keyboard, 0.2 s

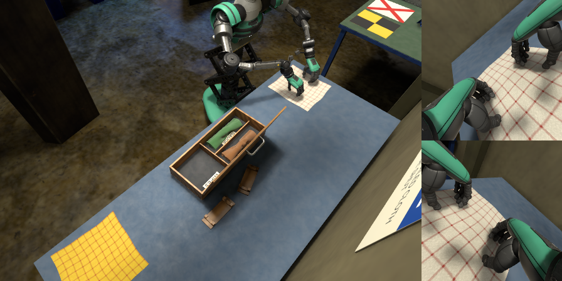R 556 1226 1241, 7 100 7, 89 -3 -46, 40, tips 15 19 124, 21 74 125, 4 75 125, -12 75 122, -28 77 109. L 660 1227 1351, -7 100 -7, -51 2 86, 40, tips 15 -19 124, 21 -74 125, 4 -74 125, -13 -75 121, -27 -77 109. Base. Camera 2069, 2 82 57, 100 -2 0

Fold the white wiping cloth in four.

R> a1 f2 x1 L> a1 f3
